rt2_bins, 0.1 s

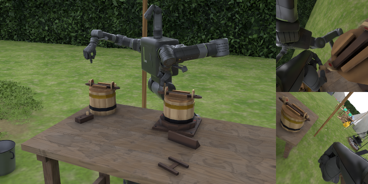R 417 -301 252, 1 0 -100, 77 64 0, 0, tips 22 44 80, 18 48 125, 6 44 75, -10 40 66, -22 39 60. L 158 390 220, 25 -25 -94, 70 71 0, 3, tips 17 -33 106, 18 -58 108, 6 -45 62, -10 -42 56, -22 -42 51. Base. Camera 799 1650 638, -35 -89 -31, -93 36 0

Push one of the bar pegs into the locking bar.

0 128 128 128 128 128 128 255 128 128 128 128 128 128 128 128 128 128 128 128 128 128 128 129 128 126 128 128 128 255 128 128 128 128 128 128 128 128 128 128 128 128 128 128 128 128 128 128
